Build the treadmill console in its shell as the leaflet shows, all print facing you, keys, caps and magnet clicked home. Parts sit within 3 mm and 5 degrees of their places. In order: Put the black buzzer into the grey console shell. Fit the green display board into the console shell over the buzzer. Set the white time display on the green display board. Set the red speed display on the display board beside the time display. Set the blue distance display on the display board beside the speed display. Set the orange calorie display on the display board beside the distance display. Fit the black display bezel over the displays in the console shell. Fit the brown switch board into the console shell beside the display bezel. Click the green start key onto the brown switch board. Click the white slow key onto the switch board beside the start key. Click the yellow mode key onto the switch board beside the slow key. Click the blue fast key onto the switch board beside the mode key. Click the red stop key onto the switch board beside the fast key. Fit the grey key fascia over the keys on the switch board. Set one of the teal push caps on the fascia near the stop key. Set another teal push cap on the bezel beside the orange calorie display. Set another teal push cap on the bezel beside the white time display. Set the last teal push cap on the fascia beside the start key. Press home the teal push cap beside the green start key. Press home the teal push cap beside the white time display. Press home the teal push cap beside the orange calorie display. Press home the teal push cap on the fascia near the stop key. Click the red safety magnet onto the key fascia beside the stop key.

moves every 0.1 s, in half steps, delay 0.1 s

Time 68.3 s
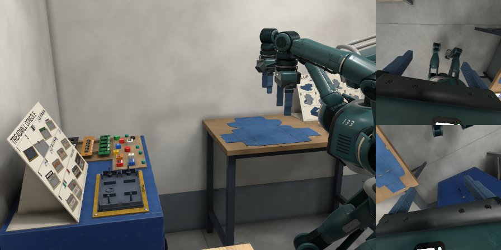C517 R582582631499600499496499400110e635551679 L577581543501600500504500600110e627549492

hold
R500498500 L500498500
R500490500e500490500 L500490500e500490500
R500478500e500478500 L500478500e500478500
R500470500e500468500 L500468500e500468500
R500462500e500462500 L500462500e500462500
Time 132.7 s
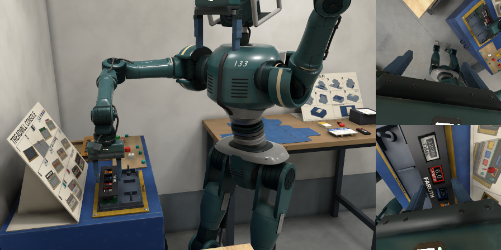C517 R434633525500600500402500482058e431555597 L519526493501600500429500570110e590494496

hold
hold
R500502500499500498500
hold
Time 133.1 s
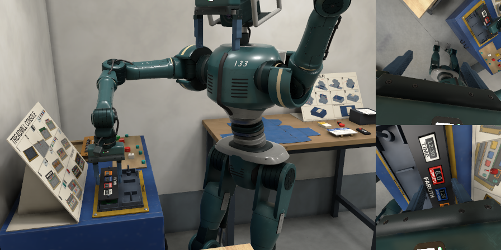C517 R434634525500600500402500482058e431556596 L519526493501600500429500570110e590494496

R500500500
R500500500500500500510
R500500500500500500507
hold
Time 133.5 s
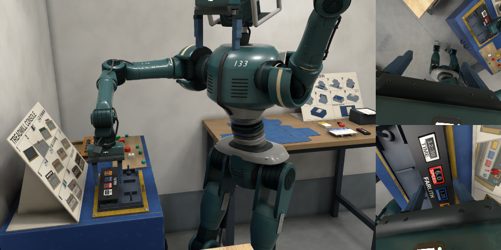C517 R434634525500600500402500482067e431556596 L519526493501600500429500570110e590494496

hold
R500496500
R499474506
R496456517
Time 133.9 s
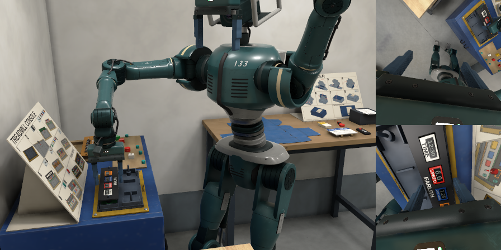C517 R434633525501600500402500481065e431556596 L519526493501600500429500570110e590494496

R494462551
R489480585
R484492604e486484598
R483500605
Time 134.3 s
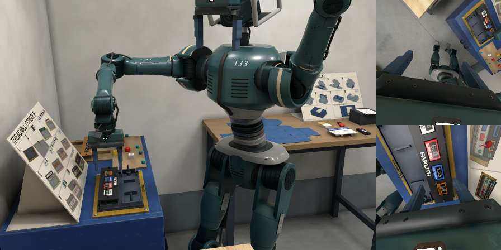C517 R432626538500600499402500482065e428552608 L519526493501600500429500570110e590494496

R485500606500500500500
R485500606
R485502606
R484502607
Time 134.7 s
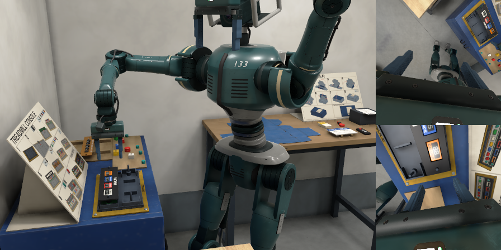C517 R428627562500600499402500482065e427551632 L519526493501600500429500570110e590494496

R484502607
R485502606
R485502606
R485500606
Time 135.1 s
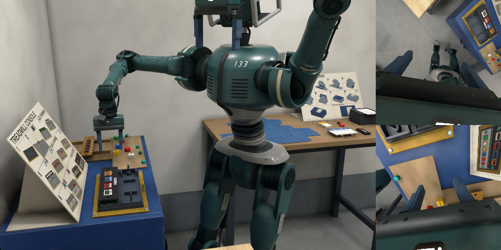C517 R425627585500600499402500481065e434554655 L519526493501600500429500570110e590494496

R484500607
R484500607
R481502606
R474502603e569526558
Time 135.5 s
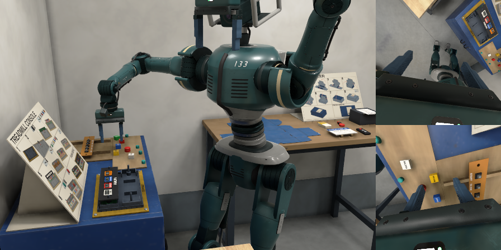C517 R421627608501600498402500481065e448559675 L519526493501600500429500570110e590494496

R451502584
R426502562
R407504532
R400504506
